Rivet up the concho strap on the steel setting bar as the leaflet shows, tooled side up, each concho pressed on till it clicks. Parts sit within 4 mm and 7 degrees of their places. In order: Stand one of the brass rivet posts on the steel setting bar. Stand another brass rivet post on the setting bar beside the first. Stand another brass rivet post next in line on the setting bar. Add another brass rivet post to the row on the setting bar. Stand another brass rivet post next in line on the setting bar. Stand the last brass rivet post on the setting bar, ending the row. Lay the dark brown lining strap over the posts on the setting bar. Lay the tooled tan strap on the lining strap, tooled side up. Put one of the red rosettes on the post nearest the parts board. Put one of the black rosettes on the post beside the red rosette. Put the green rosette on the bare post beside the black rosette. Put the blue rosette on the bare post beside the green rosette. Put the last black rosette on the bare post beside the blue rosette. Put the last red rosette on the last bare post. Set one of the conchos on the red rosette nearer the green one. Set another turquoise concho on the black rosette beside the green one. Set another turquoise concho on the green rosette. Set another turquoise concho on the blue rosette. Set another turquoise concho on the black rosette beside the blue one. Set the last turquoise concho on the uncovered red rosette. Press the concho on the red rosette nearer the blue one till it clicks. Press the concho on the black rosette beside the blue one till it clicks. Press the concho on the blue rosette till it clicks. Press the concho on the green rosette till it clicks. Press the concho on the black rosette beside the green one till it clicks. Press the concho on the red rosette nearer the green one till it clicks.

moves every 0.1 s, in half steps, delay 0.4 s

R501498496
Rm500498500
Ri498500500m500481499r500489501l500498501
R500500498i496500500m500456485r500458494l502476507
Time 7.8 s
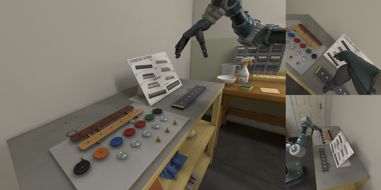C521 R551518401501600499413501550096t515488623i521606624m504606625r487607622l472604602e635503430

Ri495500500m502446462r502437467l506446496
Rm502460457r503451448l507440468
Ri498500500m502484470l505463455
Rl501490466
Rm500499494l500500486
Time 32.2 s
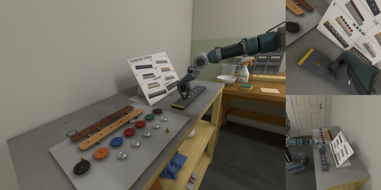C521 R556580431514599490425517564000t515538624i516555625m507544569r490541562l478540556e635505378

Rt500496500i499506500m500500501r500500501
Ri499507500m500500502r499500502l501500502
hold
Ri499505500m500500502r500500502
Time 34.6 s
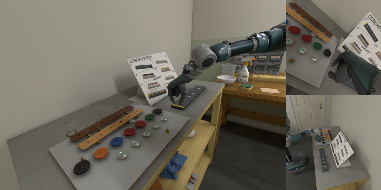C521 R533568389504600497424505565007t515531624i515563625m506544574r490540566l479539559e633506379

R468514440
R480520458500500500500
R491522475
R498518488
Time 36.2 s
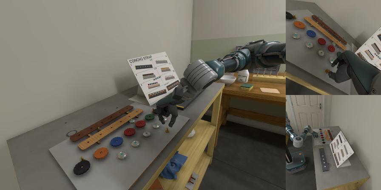C521 R518576361501600500424500565007t515531624i515563625m506544574r490540566l479539559e608522387

R500506498
hold
hold
hold
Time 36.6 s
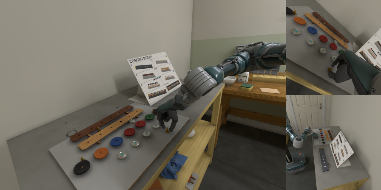C521 R518581361501600500424500565007t515531624i515563625m506544574r490540566l479539559e608523387

Rt500504500i500496500
hold
Rt500504500i501496500
Rt500504500i501496500
Rt500502499i500497499m500500499
Rt500505498i500495498m500500497r500500498l500501498
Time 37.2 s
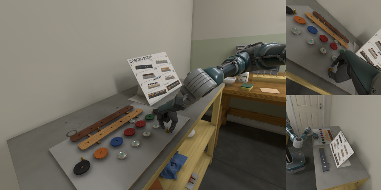C521 R518582361501600500424500565006t515532624i515562625m506544574r490540566l479539559e608524387

Rt499500500i499500500m500499500r500500501l500500501
Rt500504499i500497499m500499499r500500499l500500499
Rm500500497r500500498l501500498
Rt501504499i501496499m500500497r500500497
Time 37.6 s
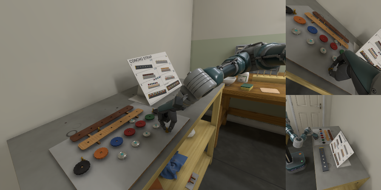C521 R518582361501600500424500565000t515537624i516557625m506544574r490540566l479539559e608524387

Rm500500497r500500497l501501497
Rm500500497r500500497
Ri500497499l500501498
R502496498m500500497r500501498
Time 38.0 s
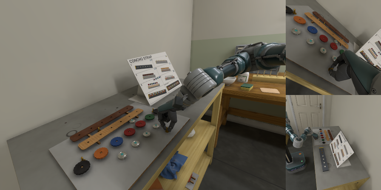C521 R518582361501600500424500565000t515538624i516556624m506544572r490540564l479539558e608523387

R502488498
R502478498
R499468496
R504458503
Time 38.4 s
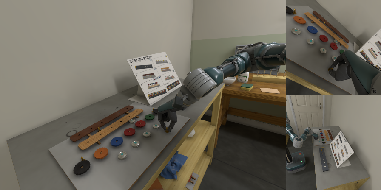C521 R518582361501600500424500565000t515538624i517556625m506544568r490540561l479540555e608523387

R510448515
R525450539500500498500
R541466567497500496500
R552482590495500495500
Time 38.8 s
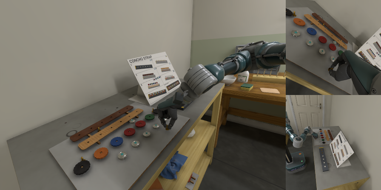C521 R518578361500600500424500565000t515538624i516556625m506544567r490541560l479541554e608522387

R557494597495500495500
R555498597495500495500
R555498596495500495500
R555498596495500495500
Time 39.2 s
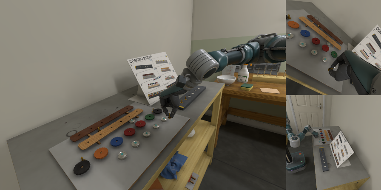C521 R523569369502600500424502565000t515538624i516556625m506544567r490541560l479541554e618515385

R557500597495500495500e539480477
R557500597e532488480
R555498597497500496500
R557498597497500494500
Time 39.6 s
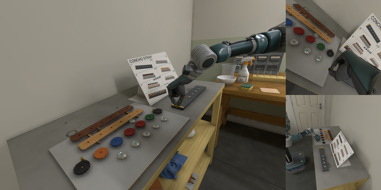C521 R535568390506600496424508564000t515538624i516556625m506544567r490541560l479541554e633506379

R555498597497500492500
R555502596497500494500
R555506596
R552516584
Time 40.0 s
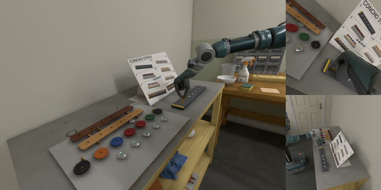C521 R547568411510599492424512564000t515538624i516556625m506544567r490541560l479541554e640502375

R539528561
R523534535
R508534513
R502528500
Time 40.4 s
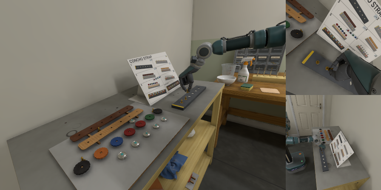C521 R559569431513599489425517564000t515538624i516556625m506544567r490541560l479541554e639502375

R499518496
R502510498
hold
hold
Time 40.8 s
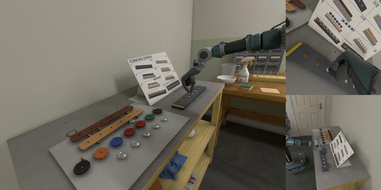C521 R565575441513599490425517564000t515538624i516556625m506544567r490541560l479541554e637504377

R499498496
hold
hold
hold
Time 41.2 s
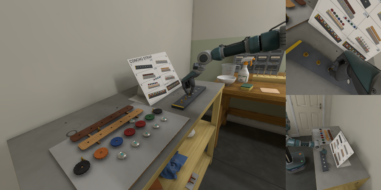C521 R565578441513599490425517564000t515538624i516556625m506544567r490541560l479541554e636504377

R502500498
R502502498
R502502498
R502502498
R500502498
R498500498
R496500499
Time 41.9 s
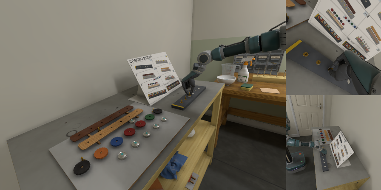C521 R565579441513599490425517564000t515538624i516556625m506544567r490541560l479541554e636504377

hold
R498500498
hold
hold
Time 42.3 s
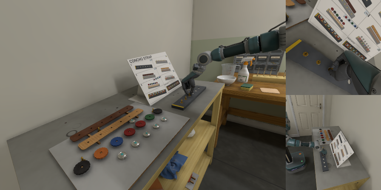C521 R565579441513599490425517564000t515538624i516556625m506544567r490541560l479541554e636505377

hold
Rt500502500i500498500
Rt500499500i500499500
Ri500501500
